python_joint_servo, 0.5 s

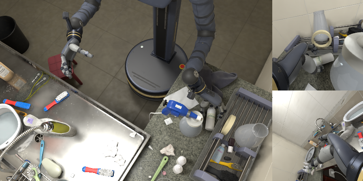R joints 16 18 -21 114 38 -32 82, 570 -27 285, 27 96 1, 96 -27 -3, 96, tips 15 -12 123, 21 106 124, 4 106 125, -13 107 122, -28 104 102. L joints -9 16 16 113 -33 -87 102, 392 530 40, 40 31 -86, 34 -92 -18, 53, tips 15 -13 124, 24 -81 125, 7 -81 125, -10 -39 64, -21 -38 58. Torso joints 711. Camera 782 466 1029, -29 -28 -91, -55 83 -8
right.servo_j([0.282, 0.317, -0.373, 1.997, 0.657, -0.557, 1.433])
right.gripper.move(0.096)
right.move_thumb(0.015, -0.012, 0.123)
right.move_index(0.021, 0.106, 0.124)
right.move_middle(0.004, 0.106, 0.125)
right.move_ring(-0.013, 0.107, 0.122)
right.move_little(-0.028, 0.104, 0.102)
left.servo_j([-0.159, 0.273, 0.276, 1.965, -0.580, -1.521, 1.784])
left.gripper.move(0.053)
left.move_thumb(0.015, -0.013, 0.124)
left.move_index(0.024, -0.081, 0.125)
left.move_middle(0.007, -0.081, 0.125)
left.move_ring(-0.010, -0.039, 0.064)
left.move_little(-0.021, -0.038, 0.058)
torso.move(0.711)

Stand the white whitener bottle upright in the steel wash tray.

right.servo_j([0.283, 0.318, -0.374, 1.997, 0.658, -0.557, 1.433])
left.servo_j([-0.149, 0.270, 0.275, 1.926, -0.579, -1.501, 1.793])
left.gripper.move(0.050)
left.move_thumb(0.015, -0.017, 0.124)
left.move_index(0.024, -0.077, 0.125)
left.move_middle(0.006, -0.077, 0.125)
left.move_ring(-0.010, -0.040, 0.066)
left.move_little(-0.021, -0.039, 0.059)
